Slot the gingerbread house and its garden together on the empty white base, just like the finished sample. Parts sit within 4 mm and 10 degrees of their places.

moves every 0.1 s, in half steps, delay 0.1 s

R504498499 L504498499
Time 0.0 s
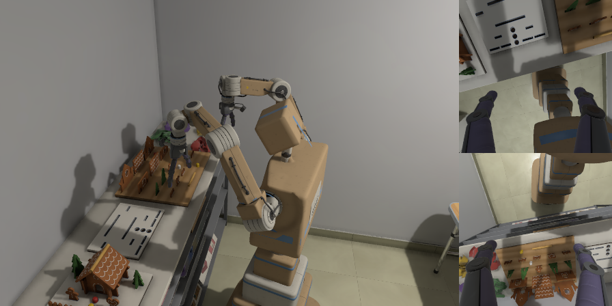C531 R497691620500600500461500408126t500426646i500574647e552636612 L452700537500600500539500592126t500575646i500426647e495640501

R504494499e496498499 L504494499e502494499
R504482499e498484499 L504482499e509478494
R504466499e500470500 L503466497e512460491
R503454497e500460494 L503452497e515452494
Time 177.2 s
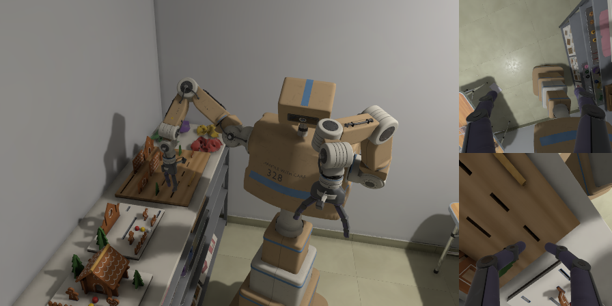C531 R432756591500600500557500418031t500475646i500523646e455641616 L568674442500600500411500546126t500575646i500426647e609613485

R502496501
hold
B496497500
B489491500
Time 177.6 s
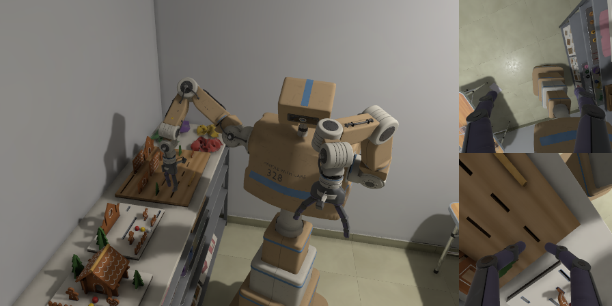C531 R432756592501600500558500418031t500475646i500523646e455641616 L568674442500600500411500546126t500575646i500426647e609613485

B480484500
B472477500
B467473501
B464472501
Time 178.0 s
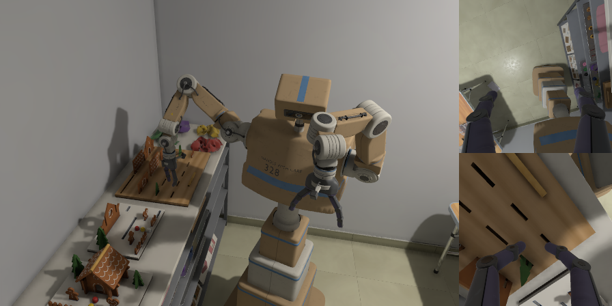C531 R430756602500600500558500418031t500475646i500523646e453641627 L566674452500600500411500546126t500575646i500426647e607613496

B465473500
B469475500
B476480500
B484487500
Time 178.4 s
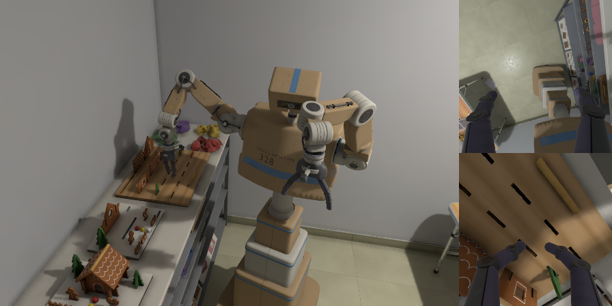C531 R426756622501600500558499418031t500475646i500523646e449641645 L562674473500600500411500546126t500575646i500426647e603613514

hold
hold
hold
hold
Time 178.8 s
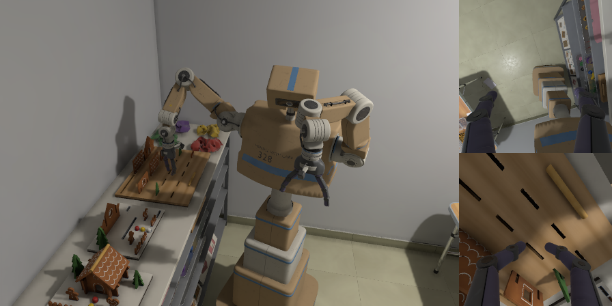C531 R425756626501600500558500418031t500475646i500523646e448641650 L562674476500600500411500546126t500575646i500426647e603613518

hold
hold
hold
hold
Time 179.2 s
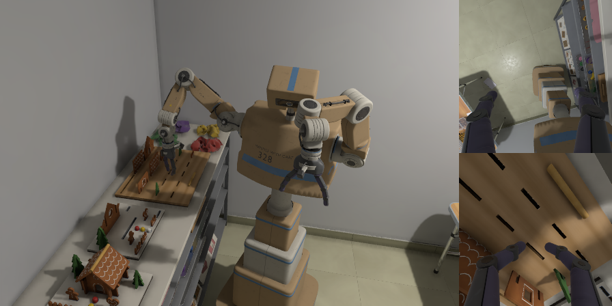C531 R425756626501600500558499418031t500475646i500523646e448641650 L561674477500600500411500546126t500575646i500426647e602613519

R509496518500494500500
R517496541500486500500
R527494561500478500500
R534492582500470500500
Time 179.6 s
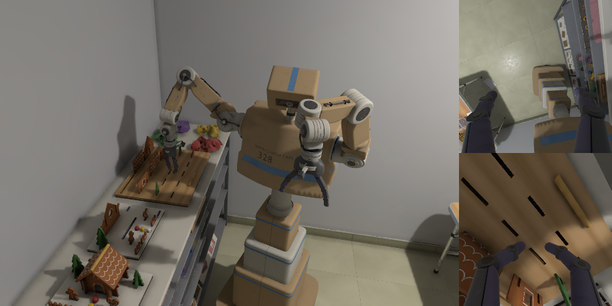C531 R427756631501600500564500423031t500475646i500523646e450639651 L561674476500600500411500546126t500575646i500426647e602613519

R539492593498466501500
R541492599501464502500
R542492603501462502500 L502498501
R542492603500462500500
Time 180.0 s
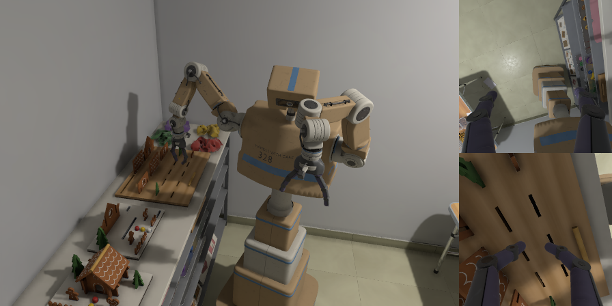C531 R435755652500600500582500442031t500475646i500523646e459634656 L561674476500600500411500546126t500575646i500426647e602613519

R540492603500462500500
R540494603502462499500
R537500594502466501500
R535504584501470502500
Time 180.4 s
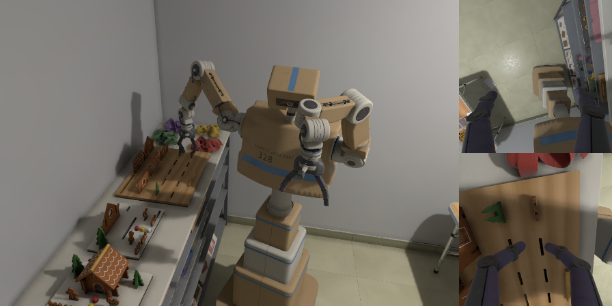C531 R443754675500600500595500468031t500475646i500523646e466633661 L561674476500600500411500546126t500575646i500426647e602613519

R527508561500476500500
R519510539502484499500
R509506518502492499500
hold
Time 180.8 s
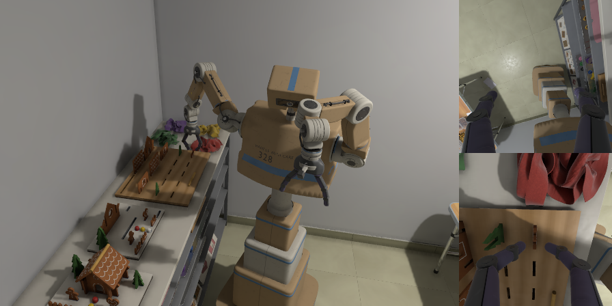C531 R448756687500600500598500483031t500475646i500523646e468636665 L561674476500600500411500546126t500575646i500426647e602613519

hold
hold
Rt500505500i500496500
R502498501
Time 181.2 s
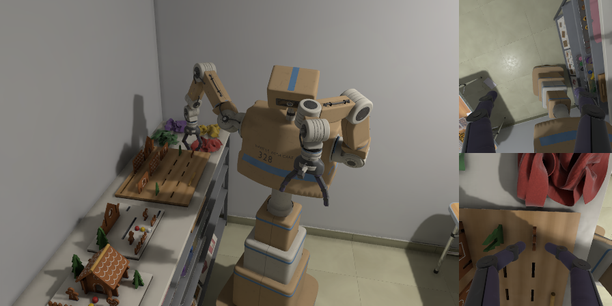C531 R448756687500600500599500483031t500475646i500523646e468636666 L561674476500600500411500546126t500575646i500426647e602613519

Rt500505500
Rt500501500i500499500
Rt500505498i500494498
Rt500502500i500499500
R502500501t500505499i500494499
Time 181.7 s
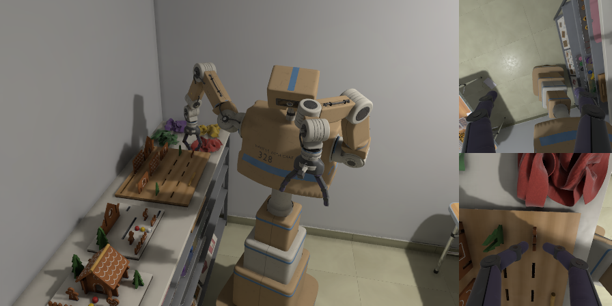C531 R448757687500600500599500483022t500481646i500519646e468636666 L561674476500600500411500546126t500575646i500426647e602613519

R500514500t500506498i500491497
R498530499t500498501i500501501
R500534500t500496501
R502528501
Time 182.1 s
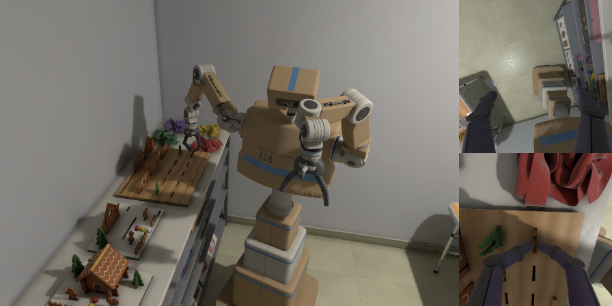C531 R447760687500600500599500483009t500487644i500512644e467639667 L561674476500600500411500546126t500575646i500426647e602613519

R502516499
hold
hold
hold
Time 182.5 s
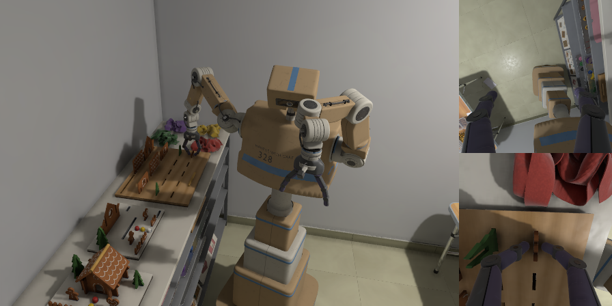C531 R447765687500600500599500483020t500481646i500518646e465643668 L561674476500600500411500546126t500575646i500426647e602613519

Rt500505500i500495500
hold
hold
Rt500505500i500495500
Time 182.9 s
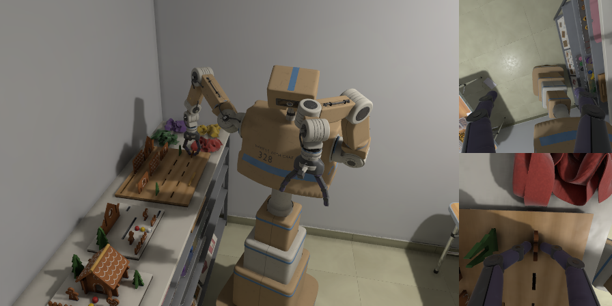C531 R447765687500600500599500483012t500486646i500514647e465643668 L561674476500600500411500546126t500575646i500426647e602613519

Rt500505500i500495500
Ri500495500
Rt500505500i500495500
Rt500502499i500496498
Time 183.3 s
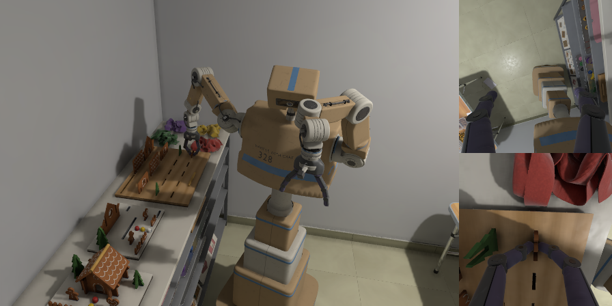C531 R447765687500600500599500483004t500490646i500511647e465643668 L561674476500600500411500546126t500575646i500426647e602613519

Rt500506497i500490495
Rt500510495i500484492
R502496501t500510495
R502480501t500511495i500485493
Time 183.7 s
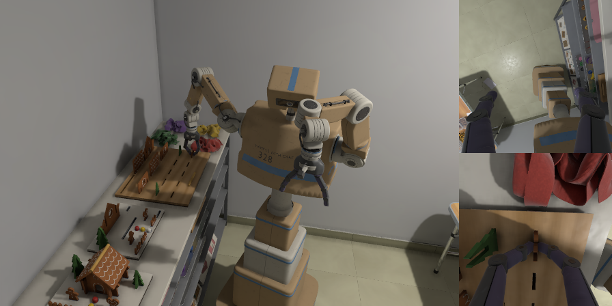C531 R447765687500600500599500483002t500491646i500509646e465643668 L561674476500600500411500546126t500575646i500426647e602613519

R503464497
R501456481
R494458462t500510496
R489468435498500501500
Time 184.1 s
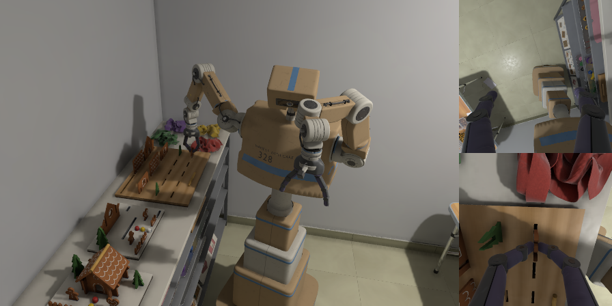C531 R447757684500600500599500483001t500491645i500509646e467637666 L561674476500600500411500546126t500575646i500426647e602613519

R485478413e495474474
R485486405498500499500
R484492401496500499500
R483496399
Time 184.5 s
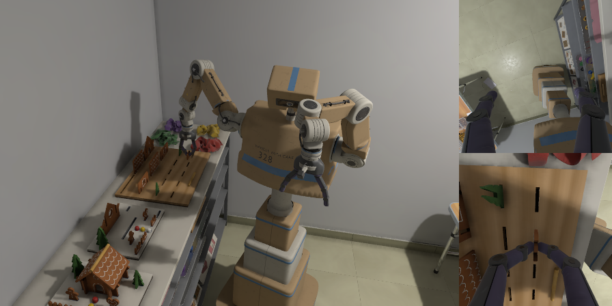C531 R443754664500600499599500483001t500491646i500509646e466631659 L561674476500600500411500546126t500575646i500426647e602613519

R483498399496500501500
R485498396
R483498399
R484500401496500499500
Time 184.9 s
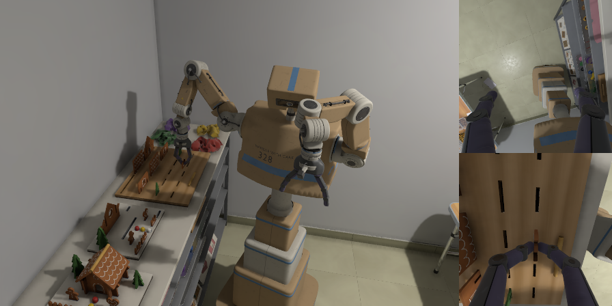C531 R439754641500600498599500483001t500491646i500509646e459631653 L561674476500600500411500546126t500575646i500426647e602613519

R484500401
R483498399
R483498397496502501500
R484500401
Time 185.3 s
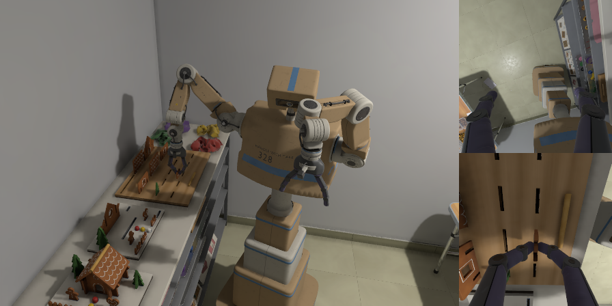C531 R435754619501600496599499483001t500491646i500509646e450634647 L561674476500600500411500546126t500575646i500426647e602613519

R484500401496500501500
R483498397
R483498397496500501500
R482498399e458546445
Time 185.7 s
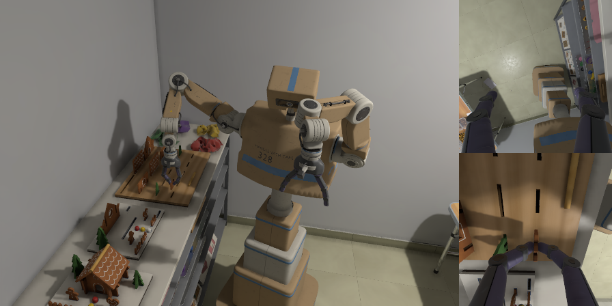C531 R431755596501600495598498482001t500491646i500509646e440643639 L561674476500600500411500546126t500575646i500426647e602613519

R482496399496500501500e466528426
R483498399e476510411
R485502398496500501500e486500400
R487504406
